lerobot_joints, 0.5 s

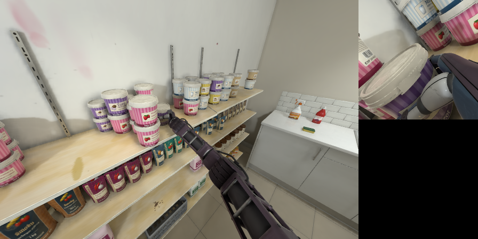R joints 69 14 -50 53 15 -25 120, 791 -39 1374, 62 76 -17, 77 -63 0, 81, tips 13 -7 104, 17 99 98, 3 98 101, -11 96 99, -23 90 84. Torso joints 938. Base. Head -11 28. Camera 144 -20 1687, 87 -17 -47, -19 -98 0
{"j1.pos": 69.1, "j2.pos": 13.6, "j3.pos": -50.5, "j4.pos": 53.1, "j5.pos": 15.4, "j6.pos": -24.9, "j7.pos": 120.0, "grip.pos": 100, "thumb_x.pos": 12.8, "thumb_y.pos": -7.2, "thumb_z.pos": 104.0, "index_x.pos": 17.3, "index_y.pos": 98.8, "index_z.pos": 98.3, "middle_x.pos": 3.3, "middle_y.pos": 97.5, "middle_z.pos": 101.0, "ring_x.pos": -10.8, "ring_y.pos": 95.9, "ring_z.pos": 98.8, "little_x.pos": -23.0, "little_y.pos": 89.8, "little_z.pos": 84.4, "t1.pos": 938.0, "forward.pos": 0.0, "left.pos": 0.0, "turn_left.pos": 0.0, "pan.pos": -11.0, "tilt.pos": 28.0}

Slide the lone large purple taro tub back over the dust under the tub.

{"j1.pos": 65.7, "j2.pos": 19.5, "j3.pos": -50.5, "j4.pos": 65.1, "j5.pos": 18.6, "j6.pos": -28.6, "j7.pos": 119.3, "grip.pos": 91, "thumb_x.pos": 12.6, "thumb_y.pos": 14.1, "thumb_z.pos": 106.8, "index_x.pos": 17.2, "index_y.pos": 87.0, "index_z.pos": 102.4, "middle_x.pos": 2.9, "middle_y.pos": 89.4, "middle_z.pos": 102.5, "ring_x.pos": -10.8, "ring_y.pos": 91.9, "ring_z.pos": 99.8, "little_x.pos": -23.9, "little_y.pos": 90.4, "little_z.pos": 83.6, "t1.pos": 938.0, "forward.pos": 0.2, "left.pos": 0.1, "turn_left.pos": 0.0, "pan.pos": -10.8, "tilt.pos": 27.9}
